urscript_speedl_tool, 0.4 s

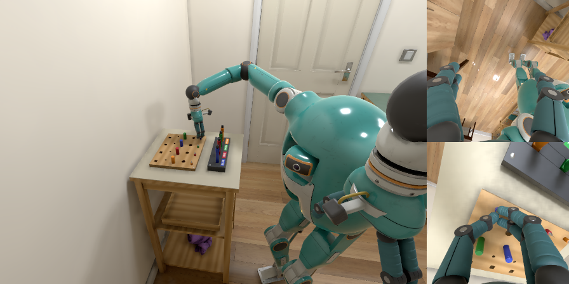R -80 626 1007, 9 99 -6, 35 -9 -93, 0, tips 0 -7 145, 12 7 147, -12 5 146. L 203 322 187, 0 100 0, -26 0 97, 126, tips 0 75 145, 12 -74 147, -12 -74 147. Base. Camera 1525, 0 55 83, 100 1 0

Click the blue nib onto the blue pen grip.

speedl(in_tool([0.000, 0.011, -0.042, 0.00, 0.00, 0.00]), a=5) # right
rq_move(255) # right
set_thumb([0.000, 0.000, 0.000]) # right
set_index([0.000, 0.000, 0.000]) # right
set_middle([0.000, 0.000, 0.000]) # right
speedl(in_tool([0.000, 0.000, 0.000, 0.00, 0.00, 0.00]), a=5) # left
rq_move(0) # left
set_thumb([0.000, 0.000, 0.000]) # left
set_index([0.000, 0.000, 0.000]) # left
set_middle([0.000, 0.000, 0.000]) # left
set_base([0.000, 0.000, 0.000])
